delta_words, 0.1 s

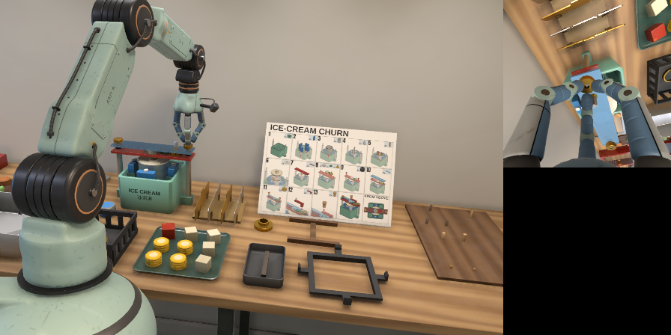R -173 451 1272, -1 100 -1, -83 -1 -56, 14, tips 0 -15 147, 13 8 147, -13 7 147. Base. Camera 679, 2 39 92, 100 -5 0

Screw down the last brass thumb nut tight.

R down 2 tipaway 1 ccw 25 open 1t500500500i500500500m500500500 B500500500
